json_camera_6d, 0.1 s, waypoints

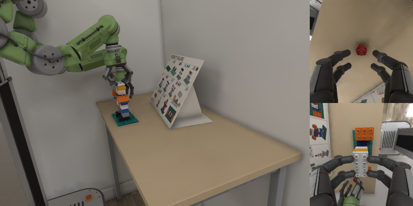R -162 -83 936, 12 94 33, -92 23 -33, 26, tips 19 -22 130, 18 20 129, -18 20 130, -18 -22 130. L -176 -33 1176, 8 95 31, 58 -29 76, 50, tips 19 33 146, 18 -33 147, -18 -33 146, -18 32 146. Base. Camera 363, -8 -95 -31
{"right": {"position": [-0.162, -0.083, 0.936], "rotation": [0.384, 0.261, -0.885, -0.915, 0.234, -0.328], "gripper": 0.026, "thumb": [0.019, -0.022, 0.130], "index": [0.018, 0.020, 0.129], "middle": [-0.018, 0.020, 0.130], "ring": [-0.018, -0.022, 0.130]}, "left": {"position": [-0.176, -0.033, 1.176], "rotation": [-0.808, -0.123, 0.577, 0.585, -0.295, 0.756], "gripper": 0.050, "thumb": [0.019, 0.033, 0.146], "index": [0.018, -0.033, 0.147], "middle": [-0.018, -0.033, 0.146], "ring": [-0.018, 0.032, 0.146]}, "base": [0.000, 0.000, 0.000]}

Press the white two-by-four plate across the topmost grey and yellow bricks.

{"right": {"position": [-0.162, -0.066, 0.940], "rotation": [0.384, 0.261, -0.886, -0.915, 0.233, -0.329], "gripper": 0.011, "thumb": [0.018, -0.003, 0.119], "index": [0.018, -0.009, 0.110], "middle": [-0.018, -0.008, 0.111], "ring": [-0.018, 0.008, 0.110]}, "left": {"position": [-0.176, -0.033, 1.176], "rotation": [-0.808, -0.124, 0.577, 0.585, -0.295, 0.756], "gripper": 0.051, "thumb": [0.019, 0.034, 0.146], "index": [0.018, -0.033, 0.147], "middle": [-0.018, -0.032, 0.146], "ring": [-0.018, 0.033, 0.147]}, "base": [0.000, 0.000, 0.000]}
